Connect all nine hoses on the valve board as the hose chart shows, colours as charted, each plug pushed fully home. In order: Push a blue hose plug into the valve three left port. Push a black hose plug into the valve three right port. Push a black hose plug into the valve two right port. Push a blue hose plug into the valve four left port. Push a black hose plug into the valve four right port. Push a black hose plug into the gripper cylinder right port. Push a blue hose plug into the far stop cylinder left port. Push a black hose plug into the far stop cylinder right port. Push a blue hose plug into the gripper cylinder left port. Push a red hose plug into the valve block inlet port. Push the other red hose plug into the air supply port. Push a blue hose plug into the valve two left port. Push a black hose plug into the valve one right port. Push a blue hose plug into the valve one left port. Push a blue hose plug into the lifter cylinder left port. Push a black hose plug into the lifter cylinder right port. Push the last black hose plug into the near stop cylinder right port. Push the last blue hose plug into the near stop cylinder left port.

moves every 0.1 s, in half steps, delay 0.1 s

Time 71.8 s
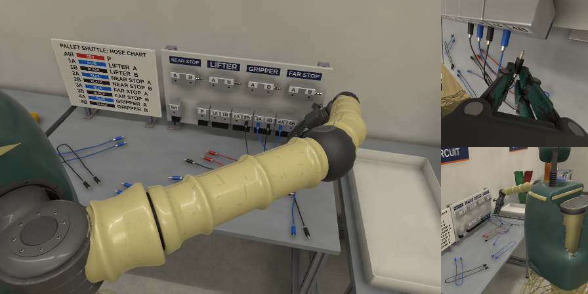C540 R572686490440579515578561486013e557606376

hold
R500498511
R501496518
R502498523
R500498521
R501498518
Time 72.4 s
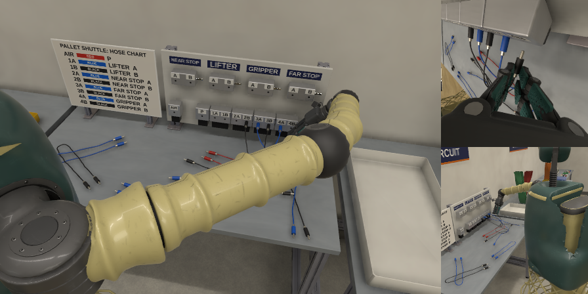C540 R573686494440579515578562486013e554608382

R502498517
R502500514
R499500514
hold
hold
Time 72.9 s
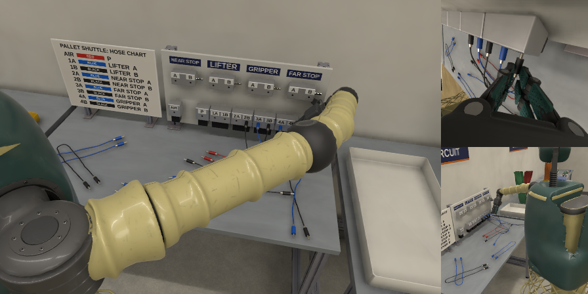C540 R573685497440579515578562487013e551610387

hold
hold
hold
R502500509
R504500516
R503500521
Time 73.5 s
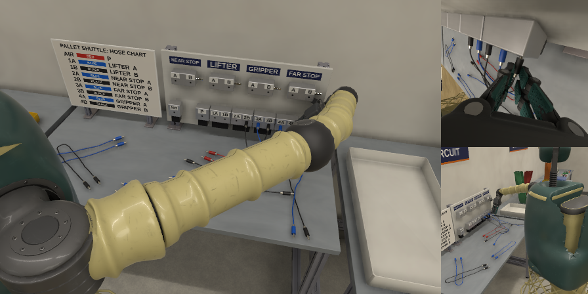C540 R573685498440579515578562487013e549611389

R503500521
R504500516
R502500511
R501500504
R500500497
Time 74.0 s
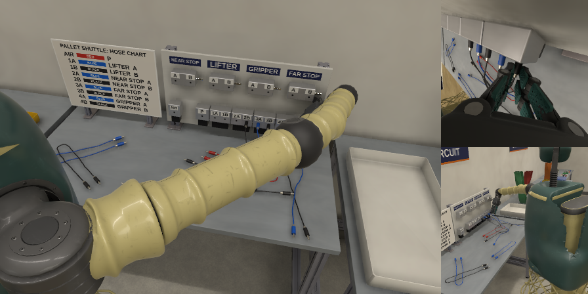C540 R574685500440579514578562487013e547612392

R500500497
hold
hold
hold
R500500497500500500515
R499500499
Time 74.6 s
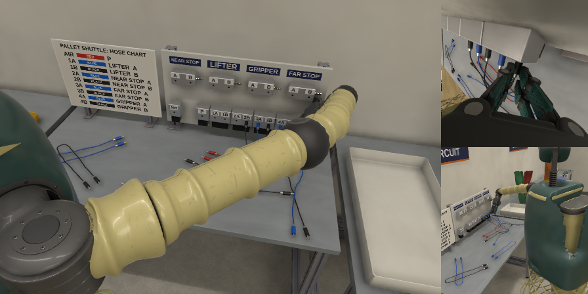C540 R573685500440579515578562487013e549611390

R500500500
hold
R499498499
R503488486
R511478474e526486463
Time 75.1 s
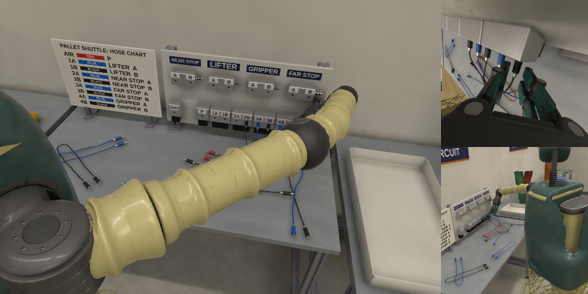C540 R574685499440579515578562487028e550610388

R517468460e533476448
R516468450499504499500
R507474442497514494500
R494488435496526490500
R487498430495534486500
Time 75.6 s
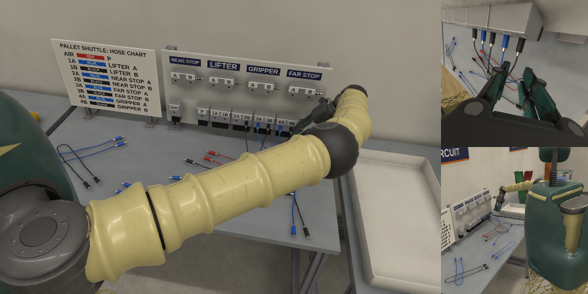C540 R577679486444581518579558480028e562598366

R478508425492540483500
R469514422489546483500e527434391
R467516419487552482500
R467516419484556482500
R466518428479558484500
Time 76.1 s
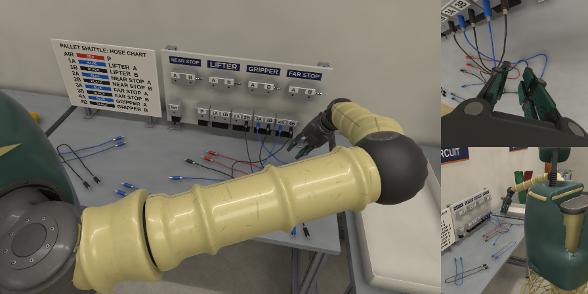C540 R570683465470591529570542442028e568577339

R469520439475560485500
R474520451475558488500e457402545
R480516467475552490500e455422560
R483516478478548493500e454440572
R484520488478546496500e453454579
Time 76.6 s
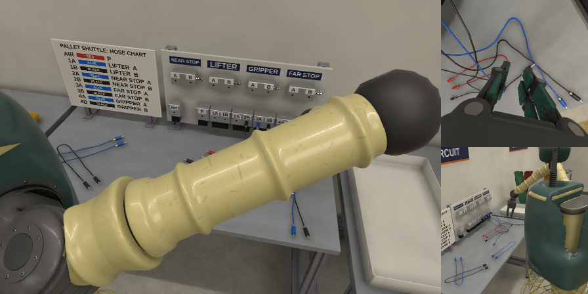C540 R564688450495598519532519407028e557553349

R482532489476544498500e457474583
R483552491477544499500e464498585
R486560491482536501500e476516574
R492554494489520500500e488524549
R499534499496508498500
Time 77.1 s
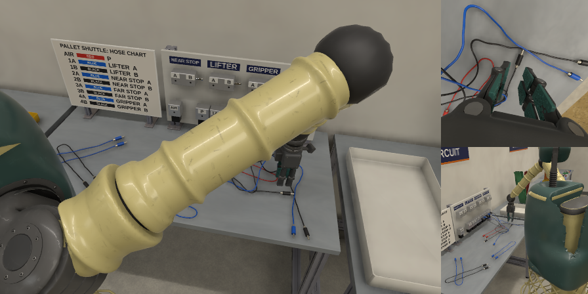C540 R560700447500600501495501400028e549553368

R499514499
hold
R497498500
hold
hold
